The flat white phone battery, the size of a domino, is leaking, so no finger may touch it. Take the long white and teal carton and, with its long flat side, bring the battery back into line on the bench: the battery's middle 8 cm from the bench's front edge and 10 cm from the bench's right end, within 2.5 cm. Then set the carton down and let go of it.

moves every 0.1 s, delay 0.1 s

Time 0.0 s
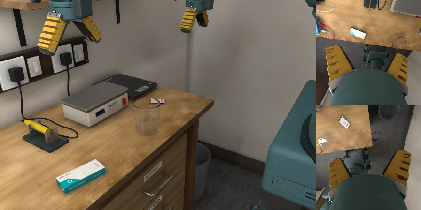C526 R533550502500600500556500583087e594457463 L455540405500600500556500583087e512459352

hold
R502500503500494500500 L499505497500505500500
R506500508500486500500 L499513493500513500496
R509500513500479500500 L498524487500522500500
R510500515500476500500 L497533483500530500500
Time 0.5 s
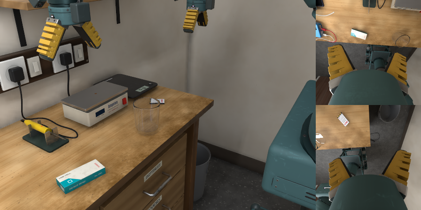C526 R534550504500600500545500589087e595458464 L454543403500600500566500576083e511459351

R511500516500474500500 L496539479500536500500
R510500516500474500500 L496539479500538500495
R511500516500474500500 L497540478500539500500
R510500514500476500500 L497540479500538500497
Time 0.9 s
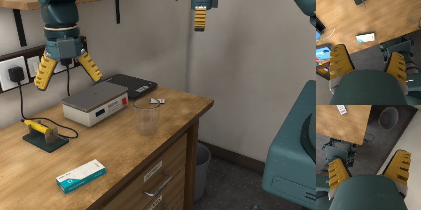C526 R539550511500600500510500600087e598459467 L453559395500600500594500534079e506464347

R507500510500483500500 L497540480500537500500
L496540481500537500497
L497542481500539500500
L497541482500539500496
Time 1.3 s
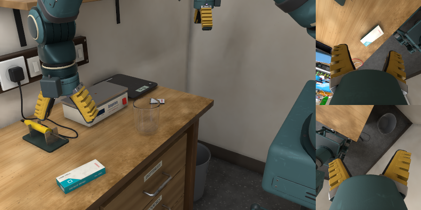C526 R541550514500600500490500600087e600461470 L451575386500600499598500481074e499471342

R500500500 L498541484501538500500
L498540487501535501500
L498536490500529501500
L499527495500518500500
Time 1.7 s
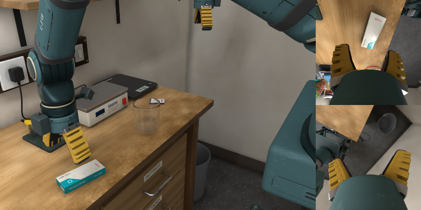C526 R541550514500600500490500600087e600461470 L451592380500600500575500434071e492482338

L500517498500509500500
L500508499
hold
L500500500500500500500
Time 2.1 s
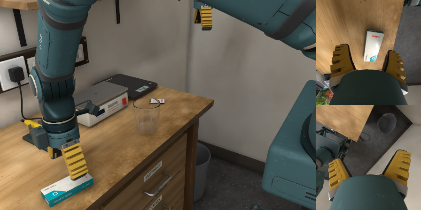C526 R541550514500600500490500600087e600461470 L450598379500600500567500426071e489487337

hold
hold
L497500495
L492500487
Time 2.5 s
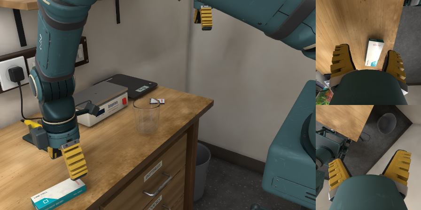C526 R541550514500600500490500600087e600461470 L450598379500600500567500426071e489487337

L486501476
L482502469
L483502470
L486501475
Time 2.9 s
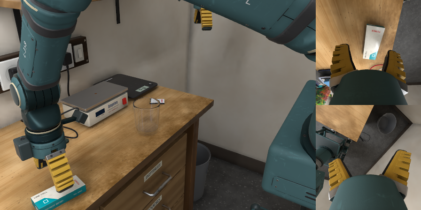C526 R541550514500600500490500600087e600461470 L444599369500600500567500426071e489489332

L492500485
L497500494
hold
hold
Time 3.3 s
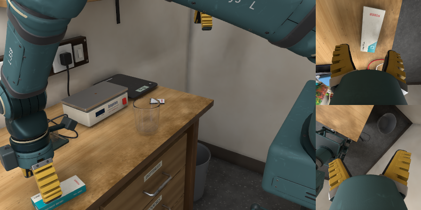C526 R541550514500600500490500600087e600461470 L442599364500600500567500426071e489490328

L500502500
L500509499500499500500
L500517499500498501488
L500522499
L499521499
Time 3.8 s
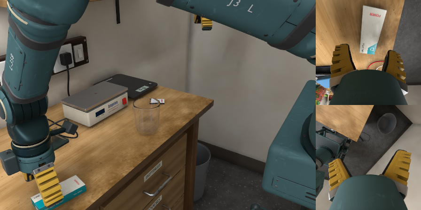C526 R541550514500600500490500600087e600461470 L442603364500600500568500427071e488492328

L500513500
hold
L500500500
L500499499500500500475
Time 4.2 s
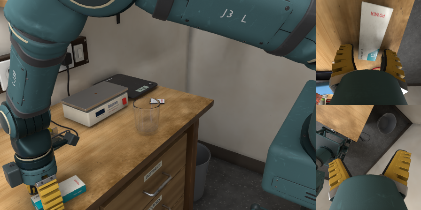C526 R541550514500600500490500600087e600461470 L442608364499600500568501427061e486496329

hold
L500500500
hold
hold
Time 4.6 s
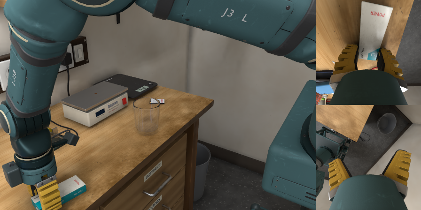C526 R541550514500600500490500600087e600461470 L441608363499600500568501427042e486496329

L500501500500500500495
hold
hold
L500489501499499500500
L501476502499497499500
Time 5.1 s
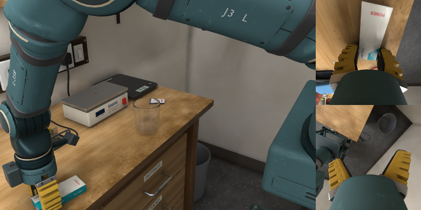C526 R541550514500600500490500600087e600461470 L441608363499600500568501427042e486496329

L502460507500493500500
L506451512500489500500
L510447522500486500500
L514453529500485499500
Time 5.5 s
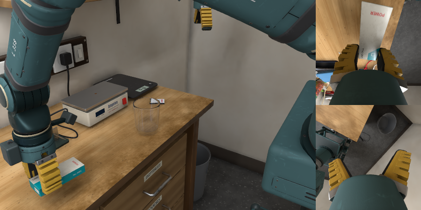C526 R541550514500600500490500600087e600461470 L442594366499600500575501434042e491485329

L518462539500485499500
L522472546500485499500
L525481552500485500500
L525489553500485500500
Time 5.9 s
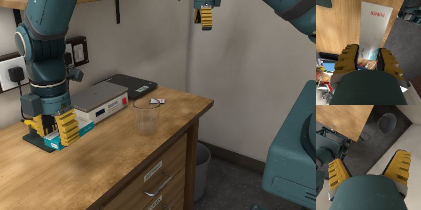C526 R541550514500600500490500600087e600461470 L450577381500600500587500451042e497474337

L526496555500485500500e504499533
L526499554500485499500
L526500554501485500500
L527500556501485500500
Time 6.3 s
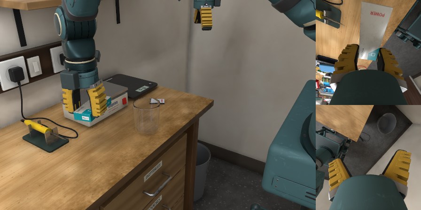C526 R541550514500600500490500600087e600460470 L460575403500600499596500471042e499473350

L527500556500485500500
L527500555500484500500
L526500555500484500500
L526500555501485500500
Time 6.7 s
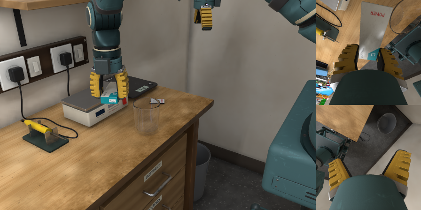C526 R541550514500600500490500600087e600460470 L471575425500600499600500492042e503475367

L527500555501485500500
L526500554501485500500
L527500554500485500500
L526504553500485500500
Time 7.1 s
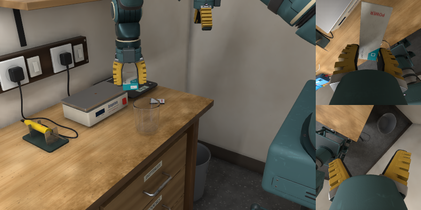C526 R541550514500600500490500600087e600460470 L482575448500600500599500514042e510479383

L522518546500485500500
L518533538501486500500
L510544522501491501500
L504548509
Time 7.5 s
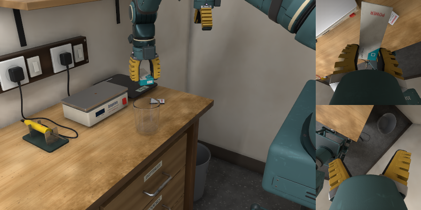C526 R541550514500600500490500600087e600460470 L491581467501600499594500535042e517491399

L500542501501499500500
L499531499
L499514499
L500505499
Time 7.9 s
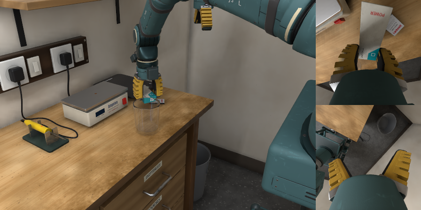C526 R541550514500600500491500600087e600460470 L493598470501600500592499538042e517502404

hold
hold
L500510500499499500500
L499518499499499501500
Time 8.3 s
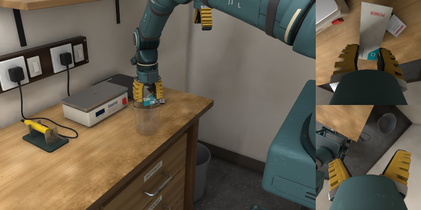C526 R541550514500600500490500600087e600460470 L493599469500600500592500538042e517503404

L500521499
L500515500
L503510501
L505505503500501500500
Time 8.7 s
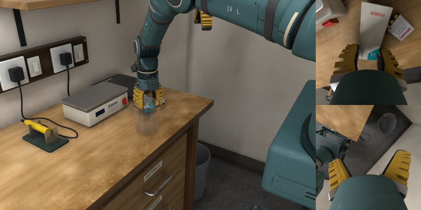C526 R541550514500600500490500600087e600460470 L493606469500600499592501539042e517508406

L508502506500508500500
L509500508500515500500
L507500510500521500500
L506500511500524500500
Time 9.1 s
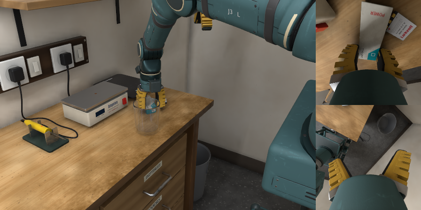C526 R541550514500600500490500600087e600460470 L495608471500600499596501529042e518509407

L505500510500525500500
L505500509500525500500
L505500508500524500500
L506500508500525500500
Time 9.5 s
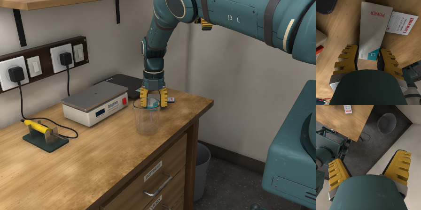C526 R541550514500600500490500600087e600460470 L498608475499600499600500495042e519513408

L508500507500525499500
L509500505500525499500
L511500501500523500500
L511500498501520500500
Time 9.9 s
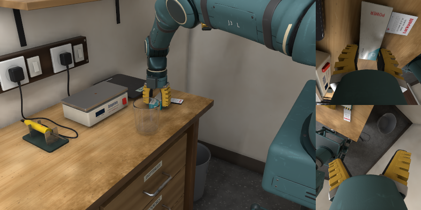C526 R541550514500600500490500600087e600460470 L501608478500600499592500460042e519515409

L508499498500513500500
hold
hold
hold
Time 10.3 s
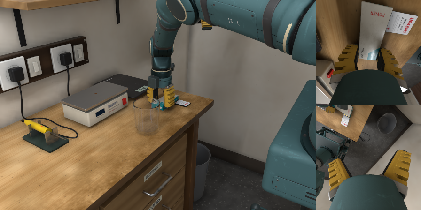C526 R541550514500600500490500600087e600460470 L504608478500600499582500443042e519513408

L496500503
L491500506501500500500
L488502508
L489502507501500500523
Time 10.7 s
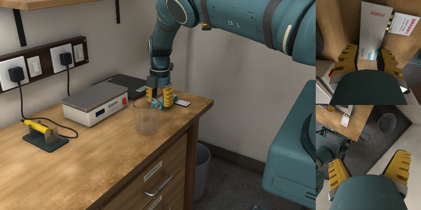C526 R541550514500600500490500600087e600460470 L502608479500600500582500443042e519515409

L494502504
hold
hold
hold
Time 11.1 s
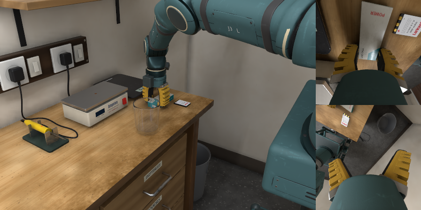C526 R541550514500600500490500600087e600460470 L499608481500600500582500443048e519519409

hold
L500498500
L500491500
L500481500
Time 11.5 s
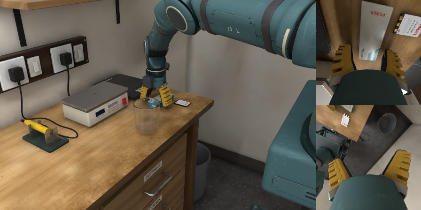C526 R541550514500600500490500600087e600460470 L499608481500600500582500443064e519519409

L500468500
L500460500
L500456501
L500456500
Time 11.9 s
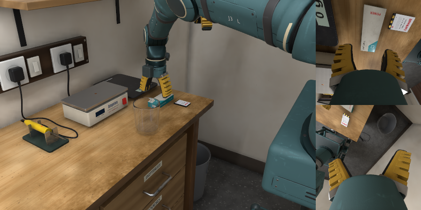C526 R541550514500600500490500600087e600460470 L499597481500600501582501443064e518510407

L500465500
L500474500e498488494
L500487500
hold
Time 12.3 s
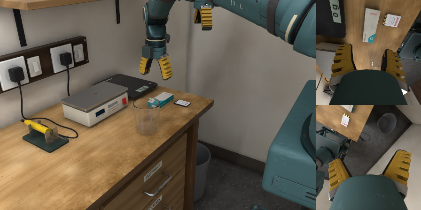C526 R541550514500600500490500600087e600461470 L499582481500600501582501443064e518501405

hold
L500500500
hold
hold
hold
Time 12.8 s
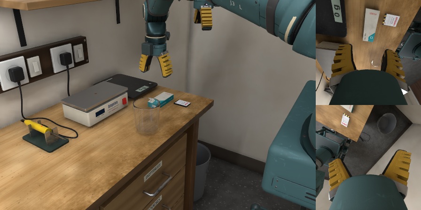C526 R541550514500600500490500600087e600461470 L499581481500600500582500443064e518501404

hold
hold
hold
hold
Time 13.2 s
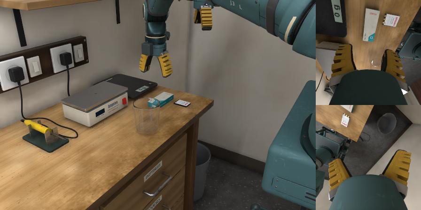C526 R541550514500600500490500600087e600461470 L499581481500600500582500443064e518501404

hold
hold
hold
hold
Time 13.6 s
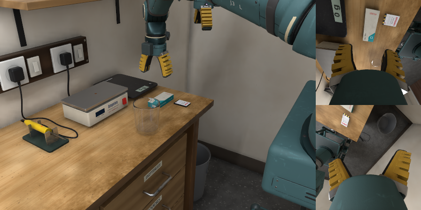C526 R541550514500600500490500600087e600461470 L499581481500600500582500443064e518501404

done
